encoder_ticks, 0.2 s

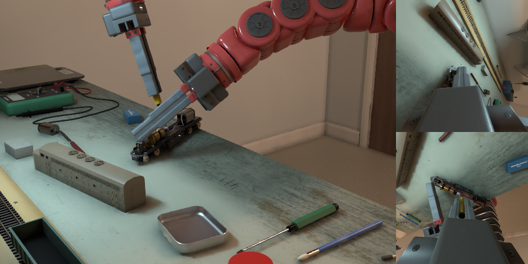R joints 62 25 -29 0 1 -30 39, 592 -252 946, -14 26 -96, -68 -72 -9, 10. L joints -26 9 -11 15 -48 -13 108, 655 -185 899, 79 -23 -57, 43 -45 78, 0. Torso joints 826. Camera 991 447 1140, -54 -78 -32, -82 58 -3
2753,2331,1719,2049,2064,1701,2488,10,1749,2148,1924,2216,1496,1905,3277,0,826

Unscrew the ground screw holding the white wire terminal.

2750,2331,1720,2049,2063,1702,2487,1,1750,2149,1924,2215,1497,1905,3278,0,826
